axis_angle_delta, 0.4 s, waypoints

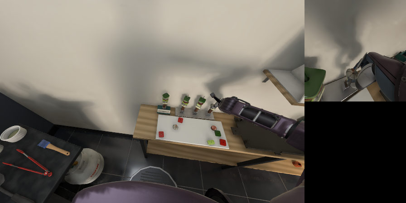R 555 -325 121, 28 20 -94, 64 -77 2, 19, tips 13 17 104, 12 59 106, 6 38 53, -8 36 47, -18 35 43. Base. Head 8 52. Camera 125 7 650, 61 9 -79, 14 -99 0

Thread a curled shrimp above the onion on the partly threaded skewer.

position: -2.0 -1.5 0.2; rotation: -0.27 -0.88 -0.40 0.4; gripper: 3.0; thumb: 0.0 -0.7 0.0; index: 0.1 0.9 0.0; middle: 0.0 -0.1 0.5; ring: 0.0 -0.1 0.3; little: 0.0 -0.1 0.3
base: 0.0 0.0 0.0
